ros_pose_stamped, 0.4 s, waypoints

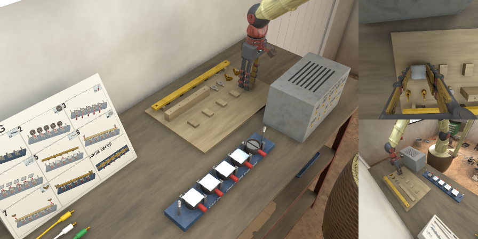R 672 8 893, 0 0 -100, -16 99 0, 45. Base. Camera -99 910 1740, 60 -44 -67, -59 -81 0
pose: {position: {x: 0.6718, y: 0.0085, z: 0.8926}, orientation: {x: 0.080, y: -0.997, z: 0.000, w: 0.000}}
gripper: {position: 0.0446}
base: {forward: 0.0000, left: 0.0000, turn_left: 0.000}

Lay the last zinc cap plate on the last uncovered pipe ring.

pose: {position: {x: 0.6645, y: 0.0174, z: 0.9509}, orientation: {x: 0.080, y: -0.997, z: 0.000, w: 0.000}}
gripper: {position: 0.0352}
base: {forward: 0.0000, left: 0.0001, turn_left: 0.000}
